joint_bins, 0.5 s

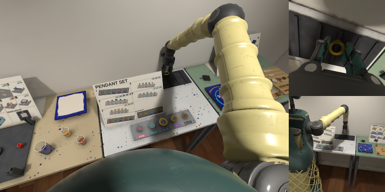R joints 105 27 18 63 -34 -46 3, 905 -443 889, 0 0 -100, 2 -100 0, 45. Torso joints 797. Base. Head -16 51. Camera 124 -23 1639, 60 -17 -78, -28 -96 0

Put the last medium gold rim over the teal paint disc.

176 135 100 210 110 162 158 81 127 128 128 128 128 128
